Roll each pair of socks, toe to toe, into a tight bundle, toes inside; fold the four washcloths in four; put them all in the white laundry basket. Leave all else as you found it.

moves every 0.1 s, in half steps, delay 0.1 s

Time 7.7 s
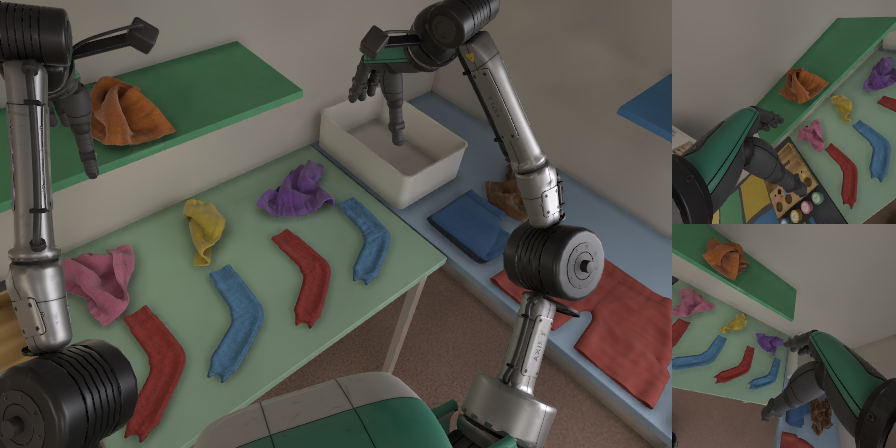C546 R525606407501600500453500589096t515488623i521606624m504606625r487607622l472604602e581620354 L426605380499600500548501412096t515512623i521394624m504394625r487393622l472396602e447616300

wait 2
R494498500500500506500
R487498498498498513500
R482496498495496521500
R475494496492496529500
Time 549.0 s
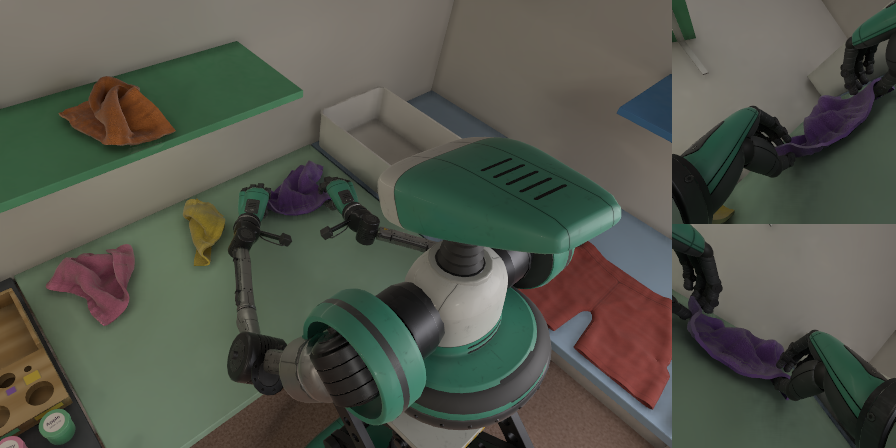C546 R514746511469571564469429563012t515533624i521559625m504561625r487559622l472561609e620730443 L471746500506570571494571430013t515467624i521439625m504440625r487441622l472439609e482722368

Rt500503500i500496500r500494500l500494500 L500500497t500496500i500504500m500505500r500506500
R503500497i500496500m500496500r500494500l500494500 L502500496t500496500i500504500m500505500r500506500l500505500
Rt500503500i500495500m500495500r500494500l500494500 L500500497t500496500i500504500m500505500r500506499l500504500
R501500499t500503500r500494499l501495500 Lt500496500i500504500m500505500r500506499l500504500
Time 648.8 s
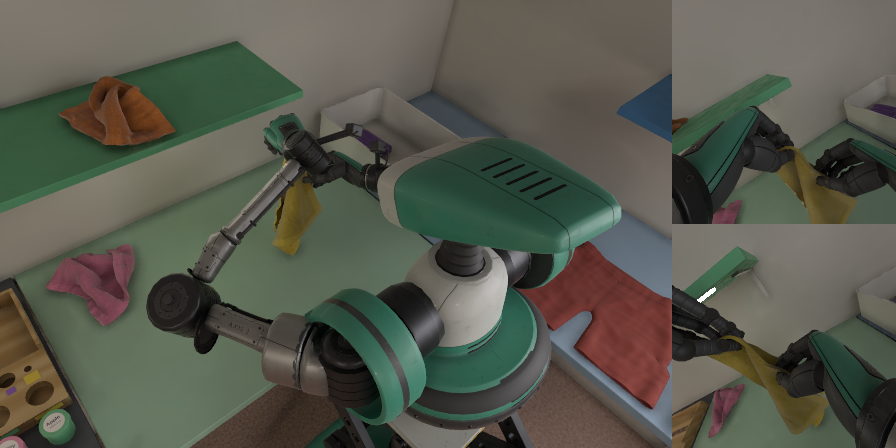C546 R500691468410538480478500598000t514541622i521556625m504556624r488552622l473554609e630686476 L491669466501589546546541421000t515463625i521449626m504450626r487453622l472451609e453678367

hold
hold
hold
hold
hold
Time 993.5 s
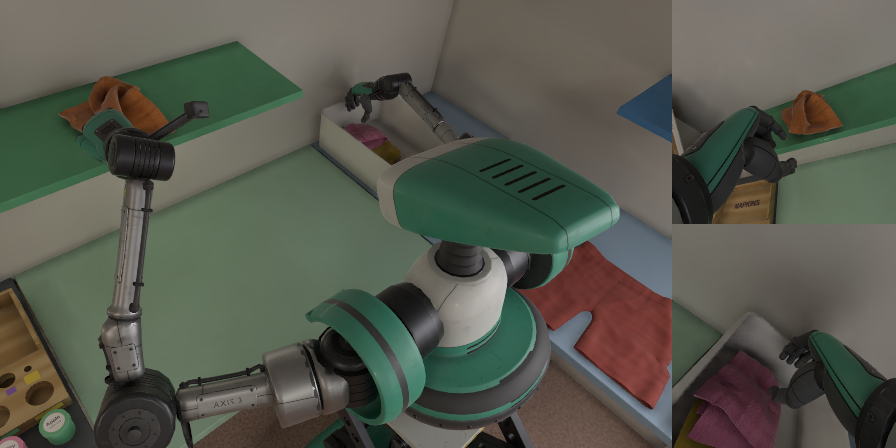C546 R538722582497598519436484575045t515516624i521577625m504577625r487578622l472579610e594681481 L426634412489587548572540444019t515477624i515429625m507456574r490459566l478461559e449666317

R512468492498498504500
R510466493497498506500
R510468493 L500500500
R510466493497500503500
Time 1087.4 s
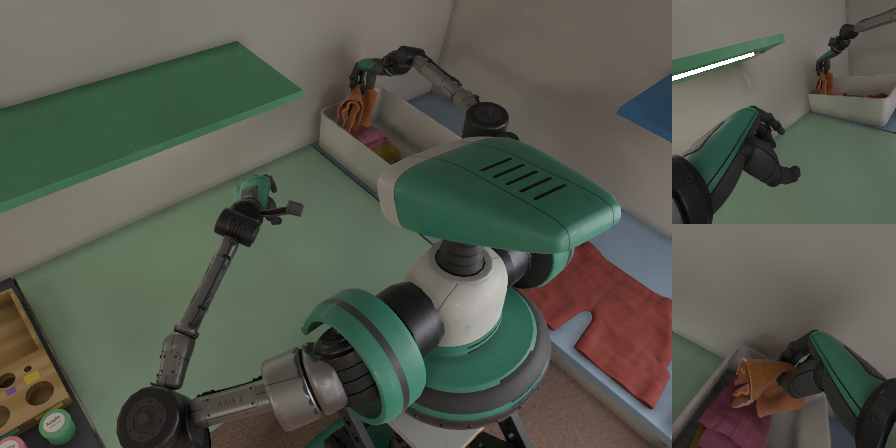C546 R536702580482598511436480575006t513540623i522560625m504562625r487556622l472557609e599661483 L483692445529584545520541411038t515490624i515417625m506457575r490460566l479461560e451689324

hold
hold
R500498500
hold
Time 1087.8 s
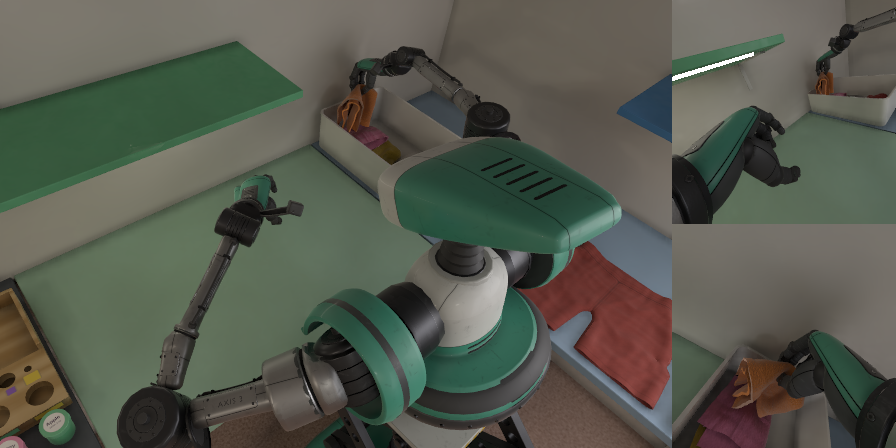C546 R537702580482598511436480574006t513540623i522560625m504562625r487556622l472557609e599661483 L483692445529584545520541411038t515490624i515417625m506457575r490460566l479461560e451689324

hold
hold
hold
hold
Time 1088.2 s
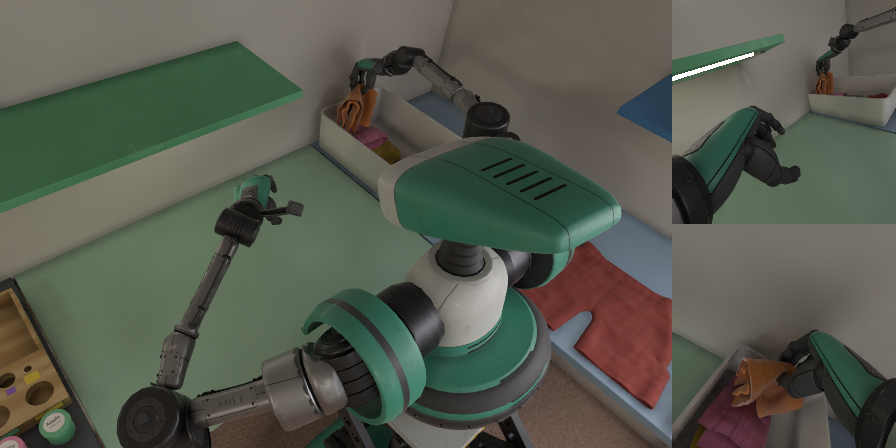C546 R537702580482598511436480574006t513540623i522560625m504562625r487556622l472557609e599661483 L483692445529584545520541411038t515490624i515417625m506457575r490460566l479461560e451689324

hold
hold
hold
hold
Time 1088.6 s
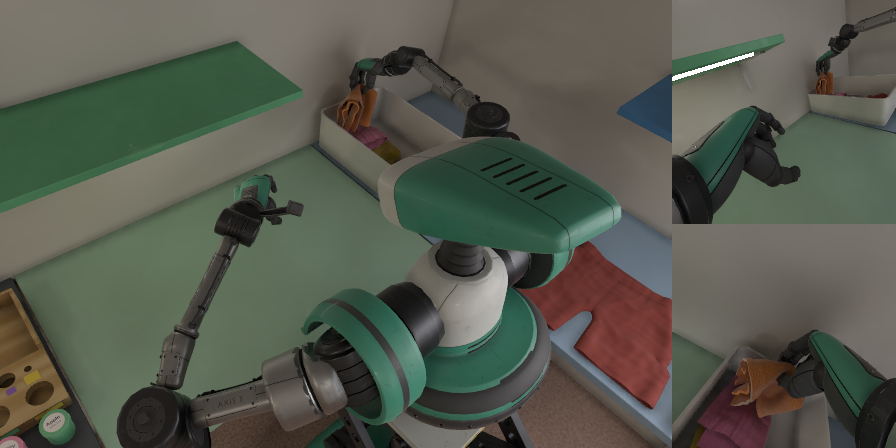C546 R537702580482598511436480574006t513540623i522560625m504562625r487556622l472557609e599661483 L483692445529584545520541411038t515490624i515417625m506457575r490460566l479461560e451689324

R507496493497500497500
R513492485492500494500
R518490481490500493500
R516490479492500491500
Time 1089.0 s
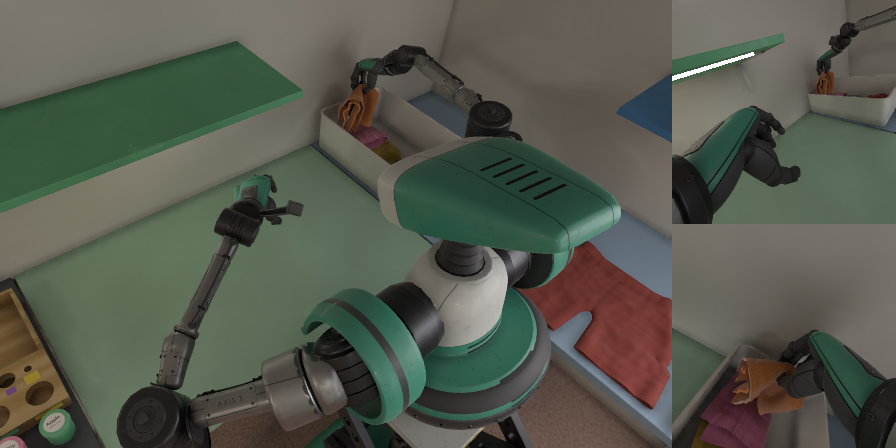C546 R538701579484598509436483575006t513540623i522560625m504562625r487556622l472557609e601660483 L483692445529584545520541411038t515490624i515417625m506457575r490460566l479461560e451689324

R516490479492500491500
R515490481490502493500
R515490481490502493500
R518492481492500491500
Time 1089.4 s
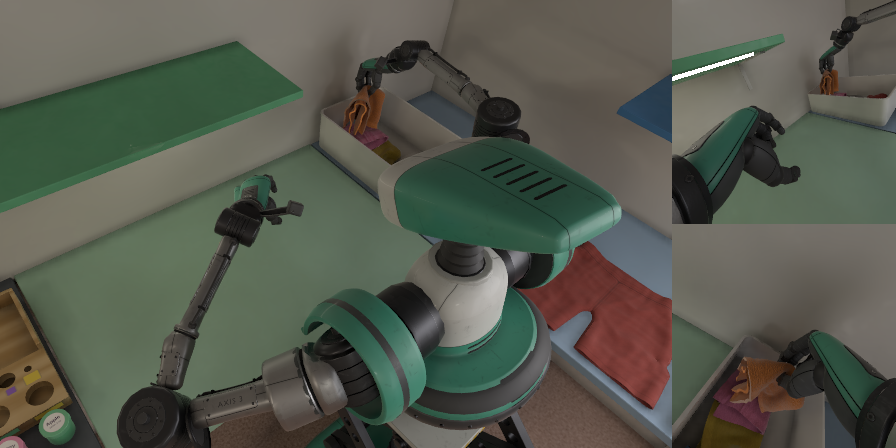C546 R542699574489599503436491576006t513540623i522560625m504561625r487556622l472557609e604657483 L483692445529584545520541411038t515490624i515417625m506457575r490460566l479461560e451689324

R518494481492500491500
R516496479492500491500
R515496478489500491500
R516500479488500490500
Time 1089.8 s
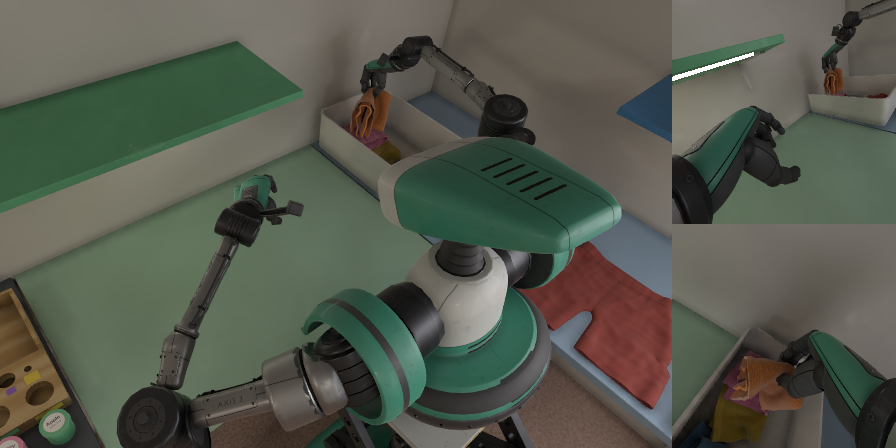C546 R545698570496600497436500577006t513540623i522560625m504561625r487556622l472557609e607655482 L483692445529584545520541411038t515490624i515417625m506457575r490460566l479461560e451689324

R516502479488500490500
R518504478489500488500e501486499
R518504478489498488500
R518506478488498490500
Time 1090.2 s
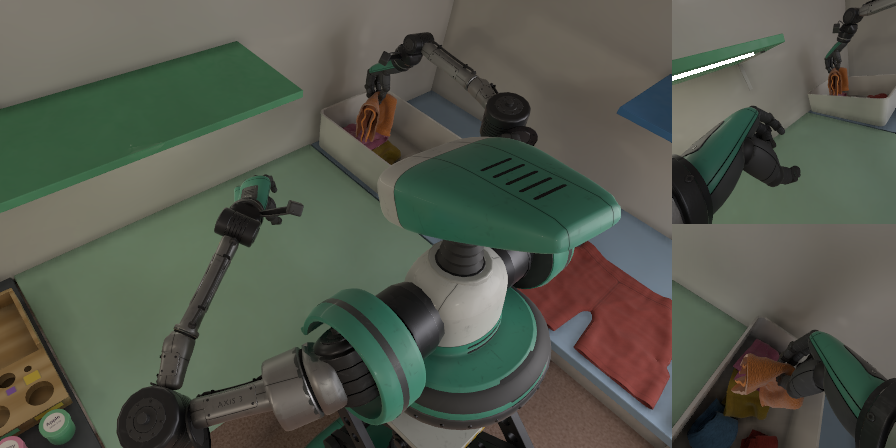C546 R549699565503599488436511576006t513539623i522560625m504561625r487556622l472557609e608653482 L483692445529584545520541411038t515490624i515417625m506457575r490460566l479461560e451689324

R518506478488500490500m500494498
R518506478488500490500
R518504478489500488500
R516504479489500488500i498489497
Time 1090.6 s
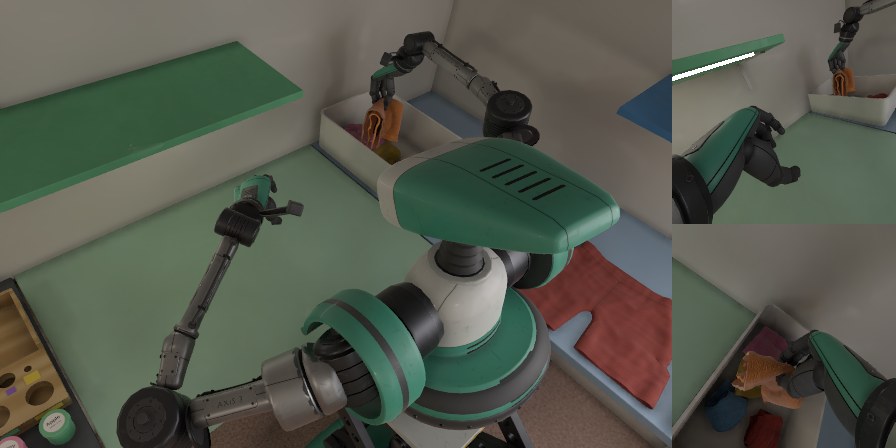C546 R553700560511597480437522574006t513539623i522560625m504561625r487556622l472557609e608652482 L483692445529584545520541411038t515490624i515417625m506457575r490460566l479461560e451689324

R510504488t504517493
R503502494496500498500
Rt504518493m501494498r500499500l500499500
hold
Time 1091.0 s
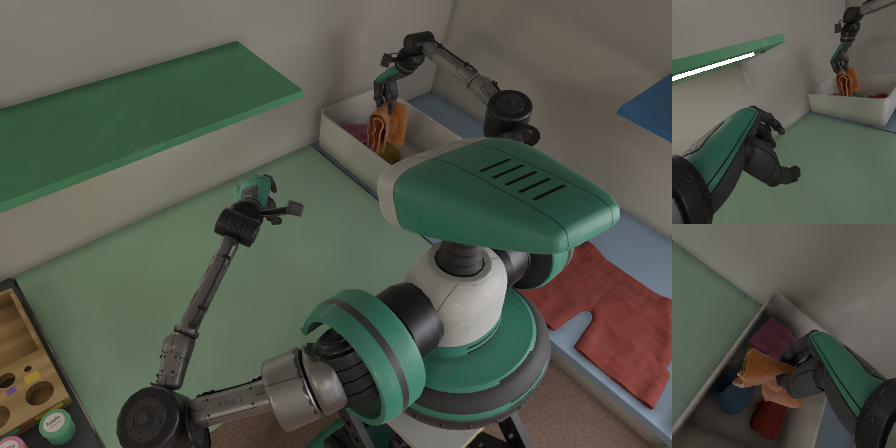C546 R556701557516596475438529573005t513539623i521559625m503560625r487556622l472557609e608652482 L483692445529584545520541411038t515490624i515417625m506457575r490460566l479461560e451689324

R500498500i500489496
Rm500494498r500499500
hold
hold
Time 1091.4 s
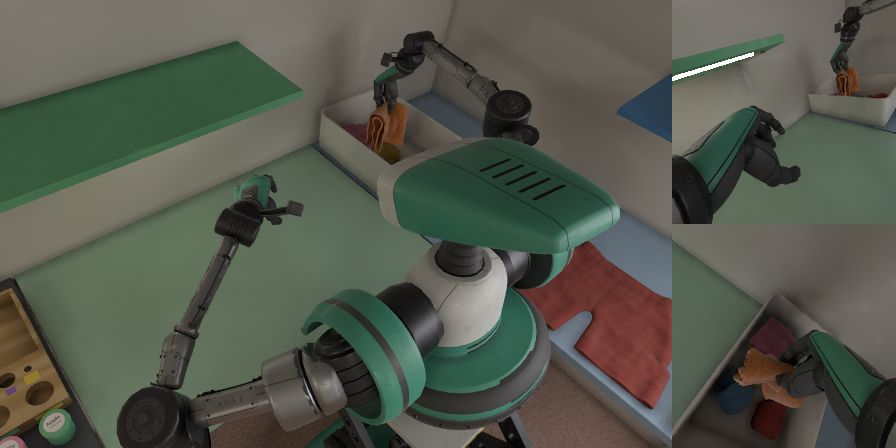C546 R556701557516595475438530573005t513539623i521559625m504560625r487555622l472556609e608652482 L483692445529584545520541411038t515490624i515417625m506457575r490460566l479461560e451689324

Rm501493497
hold
hold
hold
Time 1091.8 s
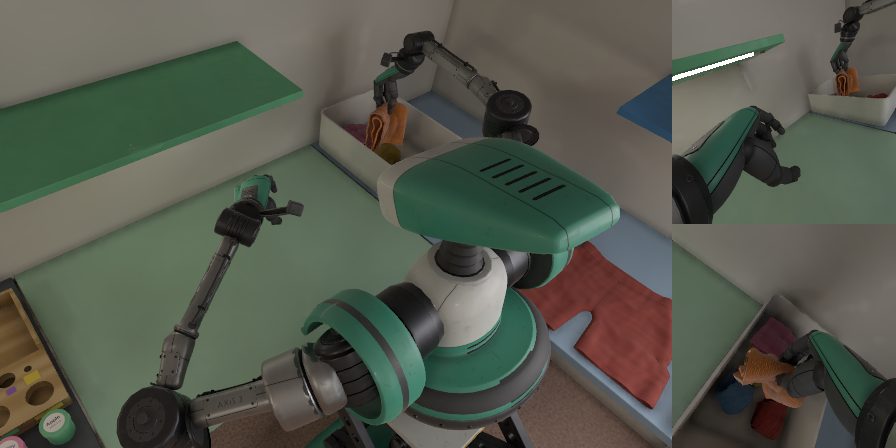C546 R556701557516595475438530573005t513539623i522559625m504560625r487555622l472556609e608652482 L483692445529584545520541411038t515490624i515417625m506457575r490460566l479461560e451689324

hold
hold
hold
hold
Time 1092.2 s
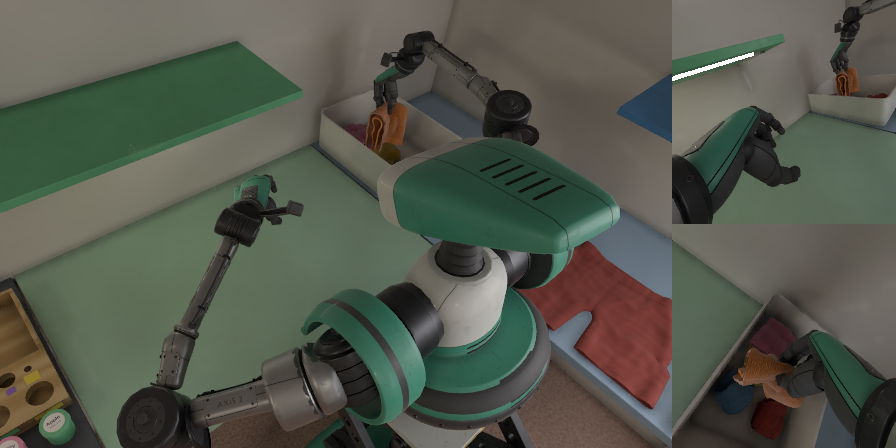C546 R556701557516595475438530573005t514539623i522559625m504560625r487555622l472556609e608652482 L483692445529584545520541411038t515490624i515417625m506457575r490460566l479461560e451689324

hold
hold
hold
hold
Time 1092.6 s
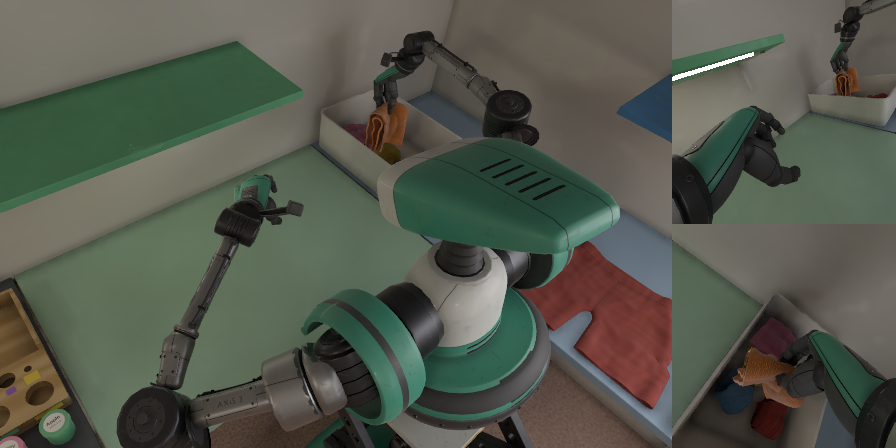C546 R556701557516595475438530573005t514539623i522559625m504560625r487555622l472556609e608652482 L483692445529584545520541411038t515490624i515417625m506457575r490460566l479461560e451689324

hold
hold
hold
hold
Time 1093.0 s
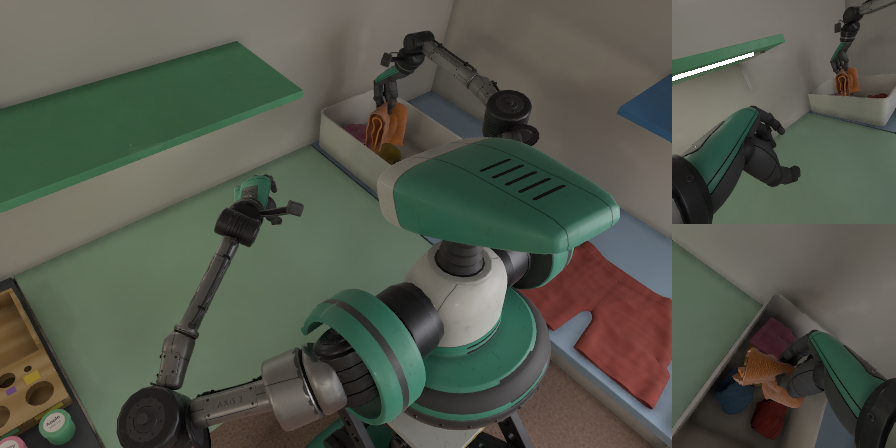C546 R556701557516595475438530573005t514539623i522559625m504560625r487555622l472556609e608652482 L483692445529584545520541411038t515490624i515417625m506457575r490460566l479461560e451689324

hold
R501512499500500497500
R503524497
R500526497
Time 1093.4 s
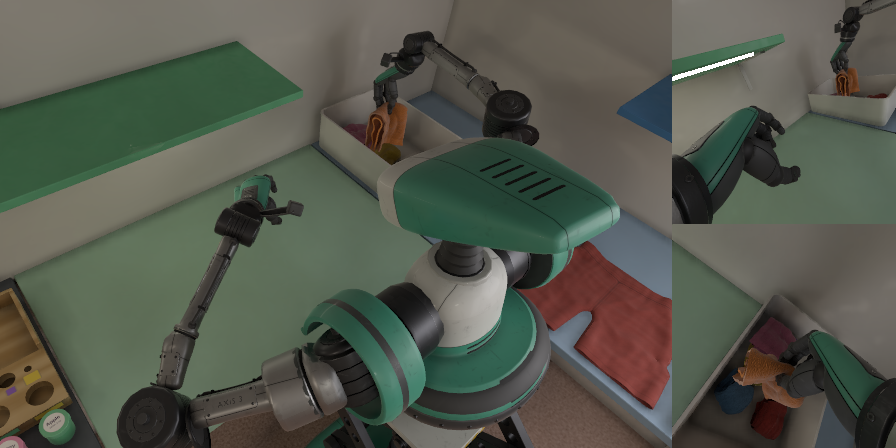C546 R556702557516595475439530573005t514539623i522559625m504560625r487555622l472556609e608652482 L483692444529584545520541411038t515490624i515417625m506457575r490460566l479461560e451689324

R499522499499498499500
R497518503500498500500
R493514507503500500500
R490510512504500502500
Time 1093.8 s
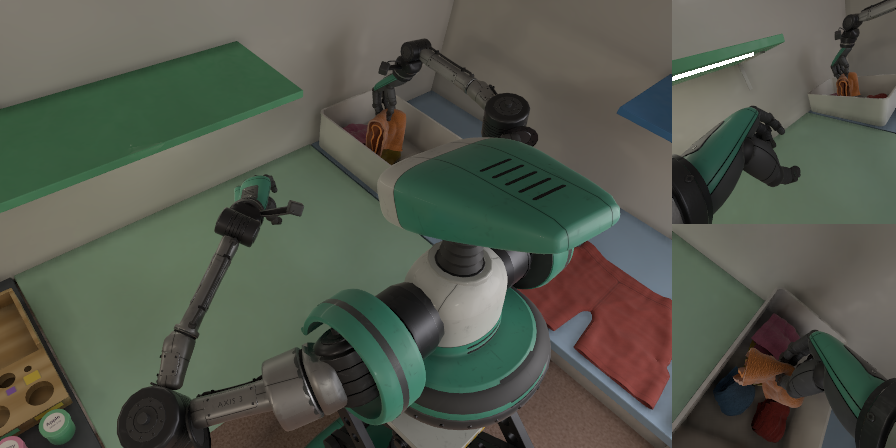C546 R556707557517595475438531572005t514539623i522559625m504560625r487555622l472556609e608654482 L483692445529584545520541411038t515490624i515417625m506457575r490460566l479461560e451689324

R488506514504500504500
R487504515507500504500
R485502516508500506500
R487502518508500506500
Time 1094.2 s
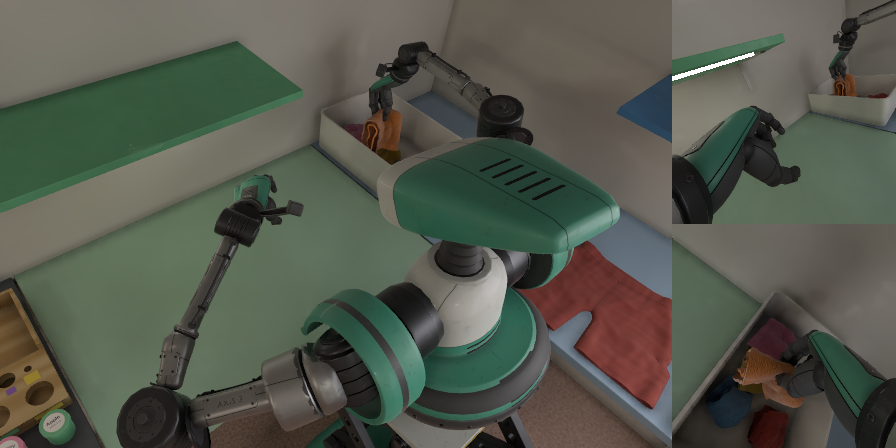C546 R553709560515596478438527573005t514539623i522559625m504560625r487555622l472556609e605656482 L483692445529584545520541411038t515490624i515417625m506457575r490460566l479461560e451689324

R487502518511500506500
R485504516511500506500
R485504516510500505500
R485506516511500506500
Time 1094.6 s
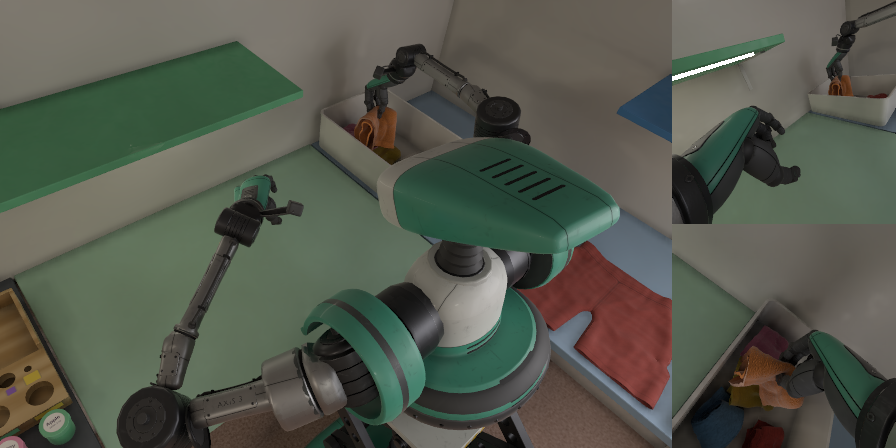C546 R550710564511598485436518575005t514539623i522559625m504560626r487555622l472556609e604657483 L483692445529584545520541411038t515490624i515417625m506457575r490460566l479461560e451689324

R485506516510500507500
R488506517510500507500
R487508518511500506500e496500498
R487508515512500508500
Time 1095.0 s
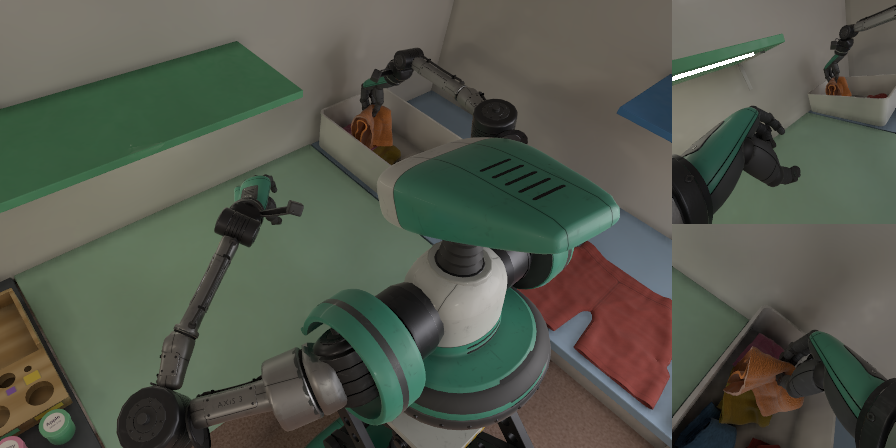C546 R547711568506599492436510576005t514540623i522559625m504561626r487555622l472556609e603659483 L483692445529584545520541411038t515490624i515417625m506457575r490460566l479461560e451689324

R487508515511500509500
R490512515510500507500
R487512515510500507500
R488514514510502507500
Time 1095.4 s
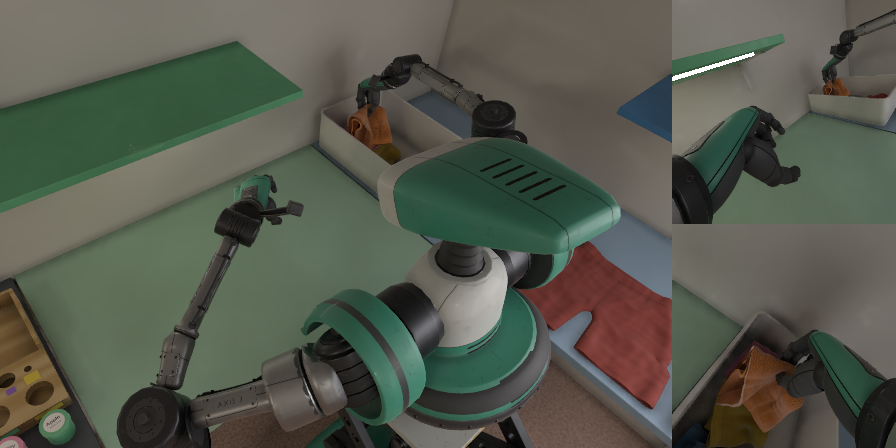C546 R544714572501600500435501576005t514540623i522560626m504561626r487555622l472556609e603660483 L483692444529584545520541411038t515490624i515417625m506457575r490460566l479461560e451689324

R490514512508502506500
R490512512508500506500
R490512512510500507500
R494510508
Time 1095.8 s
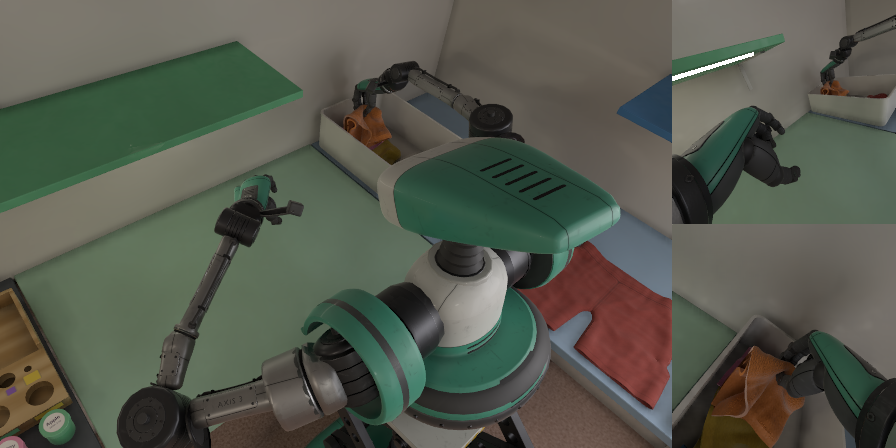C546 R541717575496600506436493576005t514540623i522560626m504561626r487555622l472556609e602663483 L483692445529584545520541411038t515490624i515417625m506457575r490460566l479461560e451689324

hold
hold
R500498500
hold
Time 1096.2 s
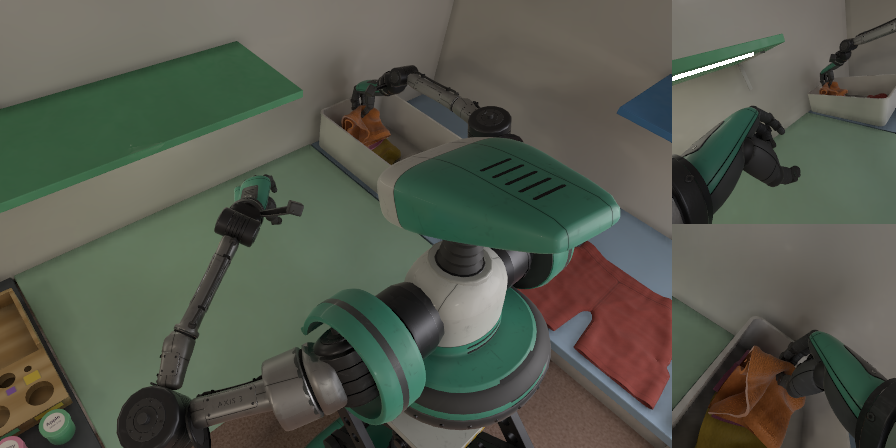C546 R540718576494599508436490576005t514540623i522560626m504561626r487555622l472556609e602664483 L483692445529584545520541411038t515490624i515417625m506457575r490460566l479461560e451689324

hold
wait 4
R496502504501502501500
R493508510
R490510512503504503500
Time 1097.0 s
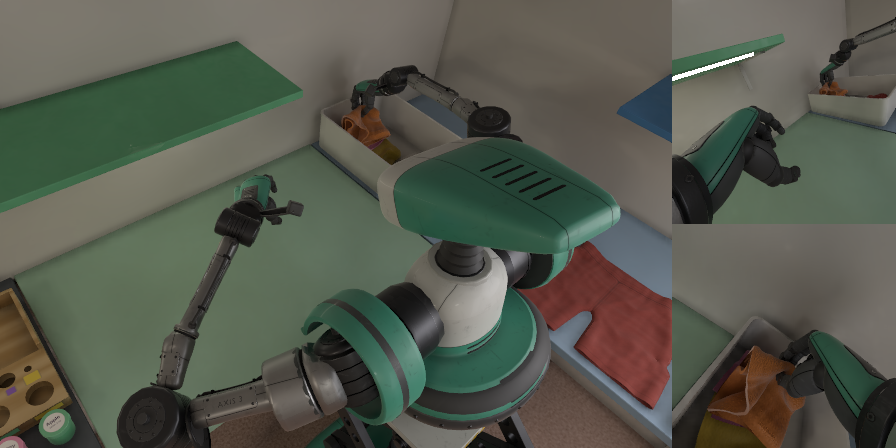C546 R540718577494599509436489576005t514540623i522560626m504561626r487555622l472556609e602664483 L483692445529584545520541411038t515490624i515417625m506457575r490460566l479461560e451689324

R488508514503504503500
R491508514503504503500
R490510512503504503500
R491510511503506503500
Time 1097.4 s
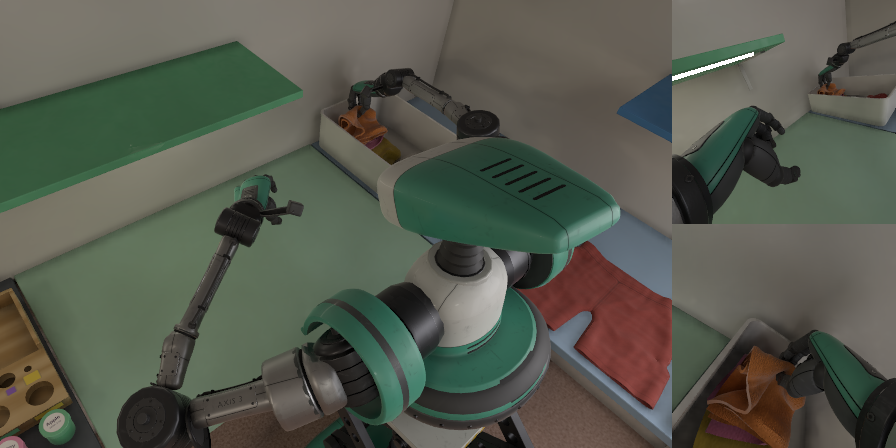C546 R537720580492599510438487578005t513541623i522560626m504561626r487555622l472556609e596667483 L483692445529584545520541411038t515490624i515417625m506457575r490460566l479461560e451689324

R493510510503506503500
R494510508504504502500
R494512508504504502500
R494510508503506503500
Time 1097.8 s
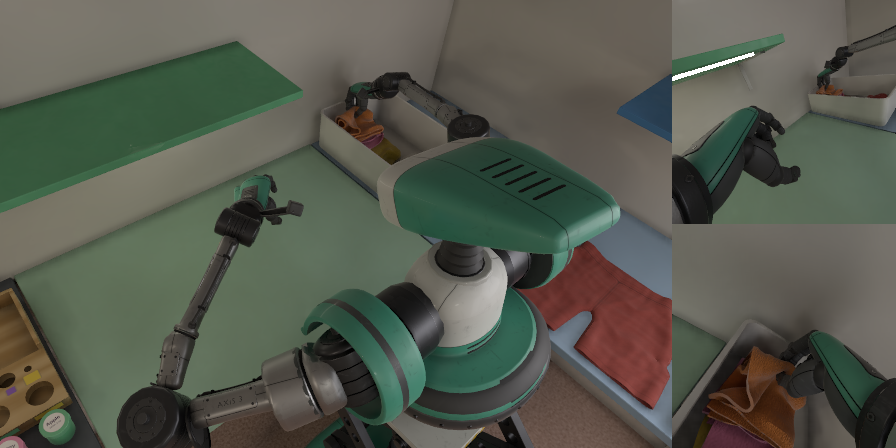C546 R536723582491599512442485580005t513541623i522560626m504561626r487555622l472556609e592670482 L483692445529584545520541411038t515490624i515417625m506457575r490460566l479461560e451689324

R494510508
R496512507503504500500
R496516504503504500500e471516492
R498516504e479516489
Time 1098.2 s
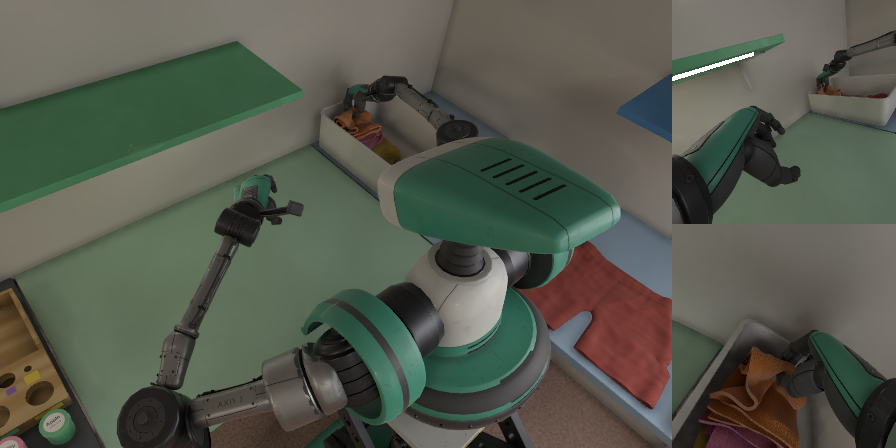C546 R534725583490598514444483581005t513541623i522560626m504561626r487555622l472556609e586673481 L483692445529584545520541411038t515490624i515417625m506457575r490460566l479461560e451689324

R497516500503502503500e489512497 Le494494500
Re499506501
R500500500
hold
